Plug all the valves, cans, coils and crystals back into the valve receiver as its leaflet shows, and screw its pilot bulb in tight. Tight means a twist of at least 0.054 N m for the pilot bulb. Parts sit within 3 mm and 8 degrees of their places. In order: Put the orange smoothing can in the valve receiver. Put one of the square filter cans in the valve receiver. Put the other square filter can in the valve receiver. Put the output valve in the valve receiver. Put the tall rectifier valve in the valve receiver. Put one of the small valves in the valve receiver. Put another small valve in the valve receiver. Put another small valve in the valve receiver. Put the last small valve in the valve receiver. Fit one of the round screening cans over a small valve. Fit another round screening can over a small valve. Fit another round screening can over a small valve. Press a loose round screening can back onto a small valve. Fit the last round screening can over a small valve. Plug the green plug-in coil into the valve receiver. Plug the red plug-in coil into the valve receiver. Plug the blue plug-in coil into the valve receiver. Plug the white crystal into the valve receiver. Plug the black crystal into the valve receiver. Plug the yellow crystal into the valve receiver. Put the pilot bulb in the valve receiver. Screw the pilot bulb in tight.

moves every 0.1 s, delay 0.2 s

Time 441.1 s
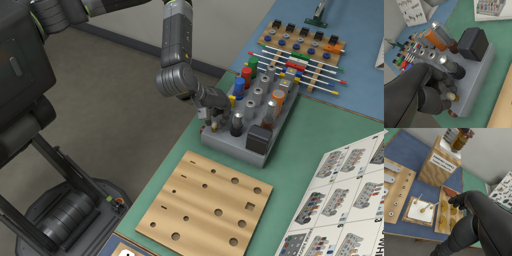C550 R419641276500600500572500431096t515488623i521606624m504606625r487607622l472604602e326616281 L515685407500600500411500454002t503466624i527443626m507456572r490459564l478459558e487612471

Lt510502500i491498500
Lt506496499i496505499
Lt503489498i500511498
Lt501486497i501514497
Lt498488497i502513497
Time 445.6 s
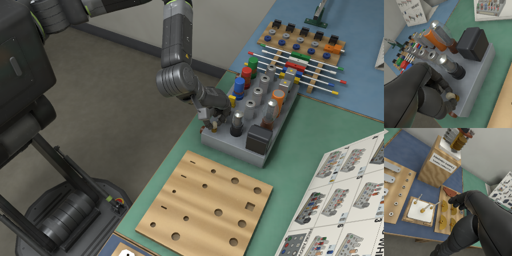C550 R419641276500600500572500431096t515488623i521606624m504606625r487607622l472604602e326616281 L515685407500600500411500455003t516467624i516442625m507456572r490459564l478459558e487612471

Lt497488497
Li503512495
Lt498487497i503513496
Lt499486497i503513496
Lt500486497i502513496
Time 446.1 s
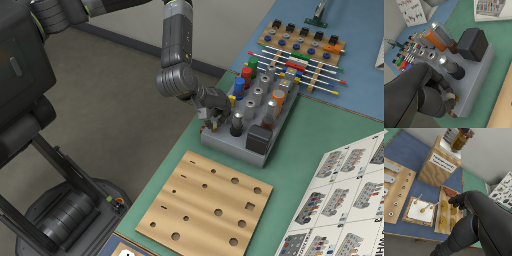C550 R419641276500600500572500431096t515488623i521606624m504606625r487607622l472604602e326616281 L515685407500600500411500455002t512466624i519443625m507456572r490459564l478459558e487612470

Lt500486497
Lt502486497i500513496
Lt495498500i503501500
Lt494501500i505498500
Lt495502499i503496500
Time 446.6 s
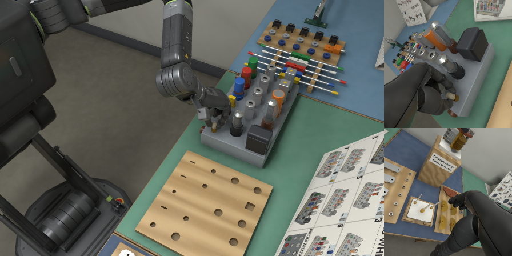C550 R419641275500600500572500431096t515488623i521606624m504606625r487607622l472604602e326616281 L515685407500600500411500455000t507464625i525447626m507456572r490459564l478459558e487612470

Lt501504499i500494500
Lt507506500i493493500
Lt512506500i489494500
Lt511503500i490497500
Lt507498499i495503499
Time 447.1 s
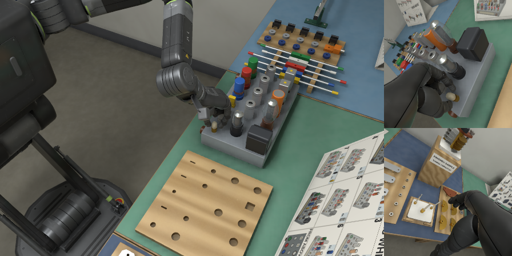C550 R419641276500600500572500431096t515488623i521606624m504606625r487607622l472604602e326616281 L515685407500600500411500454007t509469624i521439626m507456572r490459564l478459558e487612471

Lt503491498i499510498
Lt501487497i501514497
Lt498488497i502513497
hold
Lt498488497i503512496
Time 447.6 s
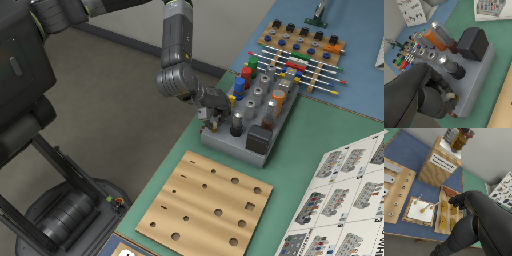C550 R419641276500600500572500431096t515488623i521606624m504606625r487607622l472604602e326616281 L515685407500600500411500455003t515467624i516442626m507456572r490459564l478459558e487612471

Lt498488497
Lt498487497i503512496
Lt499486497i503513496
hold
Lt500486497i501513496
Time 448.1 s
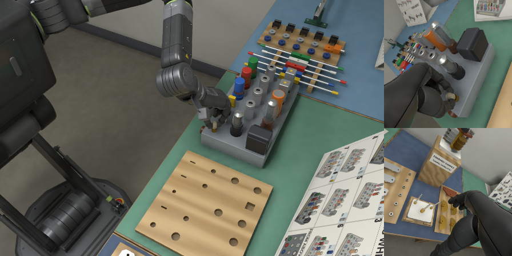C550 R419641276500600500572500431096t515488623i521606624m504606625r487607622l472604602e326616281 L515685407500600500411500455001t511466624i520443626m507456572r490459564l478459558e487612470

Lt502486497
Lt496497500i503502500
Lt495500499i505499499
Lt494501499i505498499
Lt498503499i501496499
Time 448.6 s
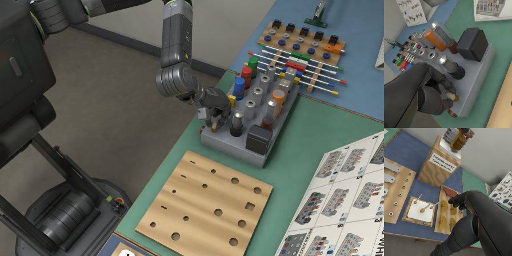C550 R419641275500600500572500431096t515488623i521606624m504606625r487607622l472604602e326616281 L515685407500600501411500455000t505464625i525446626m507456572r490459564l478459558e487612470

Lt505506500i496493500
Lt510506500i490493500
Lt512505500i489495500
Lt509500500i493500500
Lt505493499i498507499
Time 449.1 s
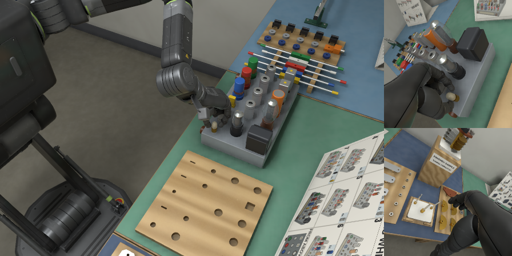C550 R419641276500600500572500431096t515488623i521606624m504606625r487607622l472604602e326616281 L515685407500600500411500454009t512470624i519438625m507456572r490459564l478459558e487612471

Lt502487498i501513498
Lt501487497i502514497
Lt498489497
Lt497489497i502512496
Lt497488497i502512496
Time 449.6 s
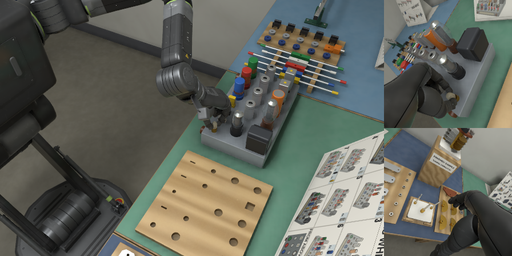C550 R419641276500600500572500431096t515488623i521606624m504606625r487607622l472604602e326616281 L515685407500600500411500454003t516467624i516442626m507456572r490459564l478459558e487612471

Lt498487497i503512496
Lt498486497i503513496
Li503513496
Lt500486497i502513496
Lt501486497
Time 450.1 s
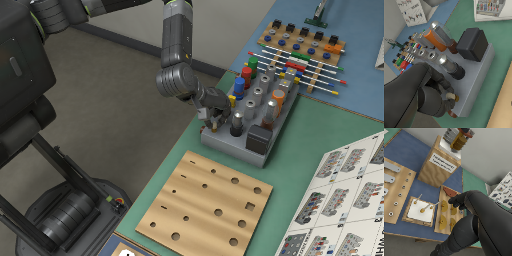C550 R419641275500600500572500431096t515488623i521606624m504606625r487607622l472604602e326616281 L515685407500600500411500455001t510465624i521444626m507456572r490459564l478459558e487612470

Lt502486497i499512496
Lt496499500i503499500
Lt494501500i505497500
Lt496502500i503496500
L500500501t502505499i499494500
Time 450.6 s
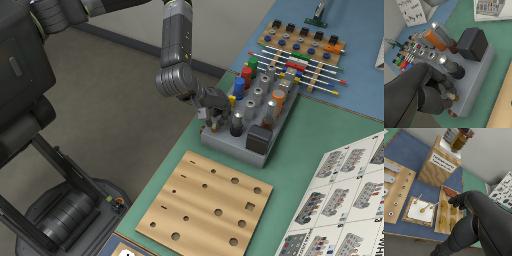C550 R419641275500600500572500431096t515488623i521606624m504606625r487607622l472604602e326616281 L515685407500600501411500455000t504464625i526446625m507456572r490459564l478459558e487612470

Lt508507499i492493500
Lt512506500i488494500
Lt511503500i491498500
Lt507496499i496504499
Lt502489498i500511498
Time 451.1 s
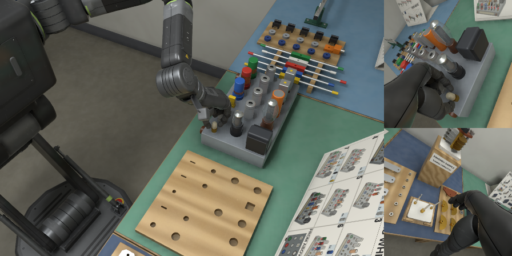C550 R419641276500600500572500431096t515488623i521606624m504606625r487607622l472604602e326616281 L515685407500600500411500454009t514471624i517437626m507456572r490459564l478459558e487612471

L500499501t501486497i502514497
Lt498489498i502513497
Lt497489497i502512496
Li502512496
Lt498488496i503512495
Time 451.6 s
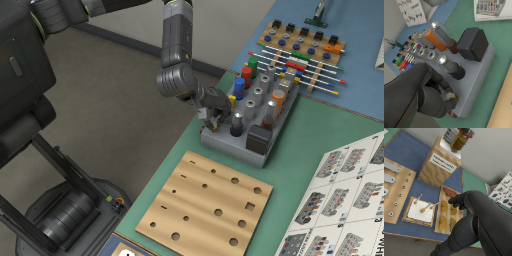C550 R419641276500600500572500431096t515488623i521606624m504606625r487607622l472604602e326616281 L515685407500600500411500455003t515467624i516442626m507456572r490459564l478459558e487612470

Lt498487497i503512496
Lt498486497i503512496
Li502513496
Lt500486497
Lt501486497
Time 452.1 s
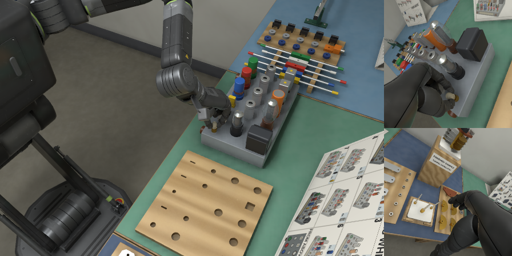C550 R419641275500600500572500431096t515488623i521606624m504606625r487607622l472604602e326616281 L515685407500600500411500455000t510465624i521444626m507456572r490459564l478459558e487612470

Lt496498500i503501500
Lt494500499i505498500
Lt495501499
Lt499503499i501495500
Lt506506500i495494500
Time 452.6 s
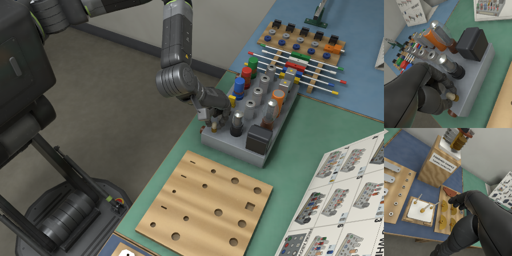C550 R419641276500600500572500431096t515488623i521606624m504606625r487607622l472604602e326616281 L515685407500600501411500454000t503464624i527445625m507456572r490459564l478459558e487612471

Lt511507500i490494500
Lt512505500i489496500
Lt508499499i494501499
Lt504492498i498508498
Lt501486497i501514497
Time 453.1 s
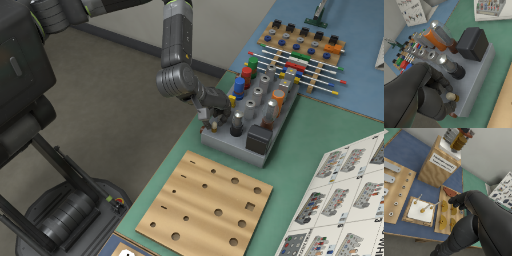C550 R419641276500600500572500431096t515488623i521606624m504606625r487607622l472604602e326616281 L515685407500600500411500454009t515471624i516438625m507456572r490459564l478459558e487612471

Lt498487498i502513497
Li502512497
Lt498489497
Lt498488497i503512496
Lt498487497
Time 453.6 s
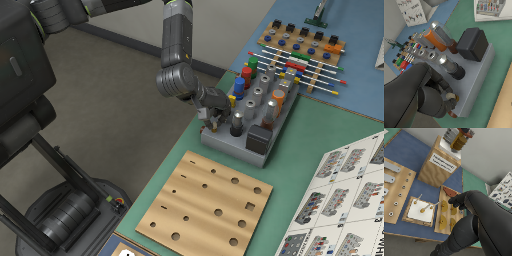C550 R419641276500600500572500431096t515488623i521606624m504606625r487607622l472604602e326616281 L515685407500600500411500455003t514466624i516442626m507456572r490459564l478459558e487612470

Li504513496
Lt499486497
Lt499486497i502513496
Lt499486497i500513496
Lt494497499i503502500
